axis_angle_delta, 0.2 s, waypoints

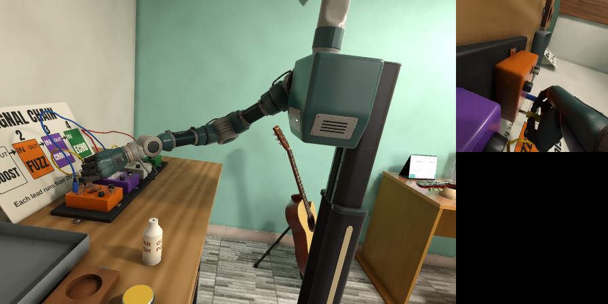R 714 21 82, 91 5 -40, -6 100 0, 2, tips 18 34 106, 19 58 108, 6 45 63, -10 43 56, -22 42 51. Base. Camera 290 716 399, -1 -97 -26, -99 -2 12

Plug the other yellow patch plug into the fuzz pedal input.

position: 0.1 -0.1 -0.1; rotation: -0.49 0.83 -0.25 0.2; gripper: 0.4; thumb: 0.1 -0.2 0.0; index: 0.0 0.1 0.0; middle: 0.0 0.0 0.0; ring: 0.0 0.0 0.1; little: 0.1 -0.1 0.0
base: 0.0 0.0 0.0
